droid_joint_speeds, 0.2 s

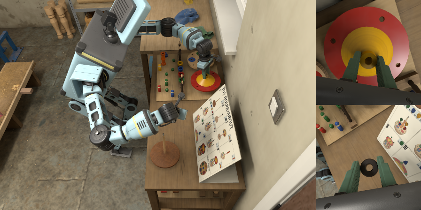R joints 117 69 -68 95 120 -81 -49, 536 -323 215, 15 63 -76, 97 -24 0, 33. L joints 123 10 -85 57 85 -85 18, 672 55 108, 14 -9 -99, -49 -87 1, 29. Torso joints 315. Base. Camera 598 -1049 1190, -14 61 -78, 99 14 -6

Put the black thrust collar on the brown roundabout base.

[0.06, 0.33, 0.19, -0.22, 0.19, -0.47, -0.31, 1.00, -0.12, -0.10, -0.04, -0.10, -0.07, 0.12, 0.01, 1.00, 0.000, 0.000, 0.000, 0.00]
